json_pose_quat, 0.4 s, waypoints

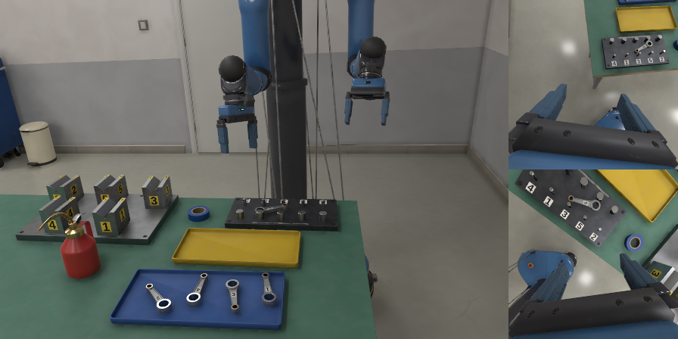R 361 -402 168, 21 -7 -97, 27 -95 13, 94. L 475 -43 215, 40 -38 -83, -74 -68 -5, 94. Base. Camera 1462 -802 597, -85 34 -40, 40 92 -6
{"right": {"position": [0.361, -0.402, 0.168], "rotation": [0.050, 0.983, 0.142, 0.102], "gripper": 0.094}, "left": {"position": [0.475, -0.043, 0.215], "rotation": [0.096, 0.874, -0.391, 0.273], "gripper": 0.094}, "base": [0.000, 0.000, 0.000]}

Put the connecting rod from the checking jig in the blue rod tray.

{"right": {"position": [0.361, -0.403, 0.167]}, "left": {"position": [0.475, -0.044, 0.215], "rotation": [0.095, 0.874, -0.391, 0.273]}, "base": [-0.026, -0.083, 0.113]}
